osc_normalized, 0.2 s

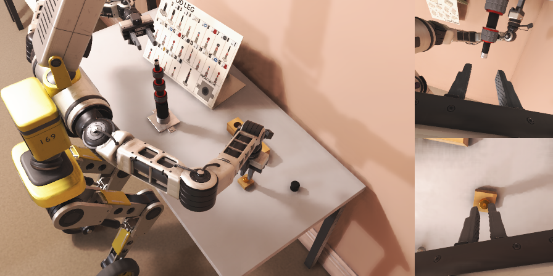R 414 -390 55, 0 0 -100, 38 -92 0, 16. L 350 93 290, -19 -98 0, 98 -19 0, 40. Base. Camera -117 -929 1186, 35 51 -78, 82 -57 0

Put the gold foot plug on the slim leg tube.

[0.001, -0.002, -0.075, 0.000, 0.000, 0.000, 0.72, 0.000, 0.000, 0.000, 0.000, 0.000, 0.000, 0.27, 0.000, 0.000, 0.000]
